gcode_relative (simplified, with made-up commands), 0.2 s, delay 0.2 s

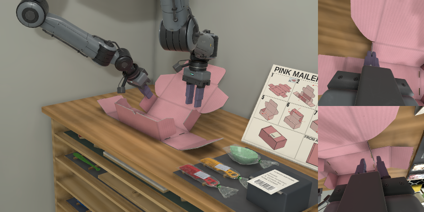R 421 -24 119, -7 0 -100, -1 -100 0, 34. L 414 224 85, 64 -1 -77, 0 -100 1, 2. Base. Camera -646 -1022 603, 63 70 -33, 75 -66 4

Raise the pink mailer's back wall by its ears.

T1 G91 G1 X-0.6 Y0.1 Z-11.8 A0.0 B0.0 C0.0 S29.6
T2 G91 G1 X-0.4 Y0.5 Z-0.4 A0.0 B0.0 C0.0 S0.0
